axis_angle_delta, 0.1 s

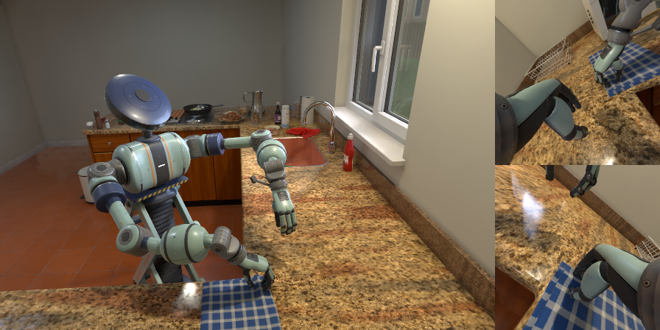R 718 -53 19, 2 1 -100, 65 76 2, 25, tips 15 27 125, 21 67 126, 4 68 125, -12 67 122. L 681 120 127, 3 -2 -100, -86 50 -3, 39, tips 15 -20 124, 21 -74 125, 4 -74 125, -12 -75 122. Camera 1242 -621 771, -64 66 -39, 73 68 -3

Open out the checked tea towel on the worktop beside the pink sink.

right position: 0.0 0.0 -0.2; rotation: -0.18 0.97 0.13 0.1; gripper: 1.5; thumb: 0.0 0.5 0.0; index: 0.0 -0.7 -0.1; middle: 0.0 -0.5 0.0; ring: 0.0 -0.5 0.0
left position: 0.0 0.0 0.0; gripper: 4.0; thumb: 0.0 0.0 0.0; index: 0.0 0.0 0.0; middle: 0.0 0.0 0.0; ring: 0.0 0.0 0.0
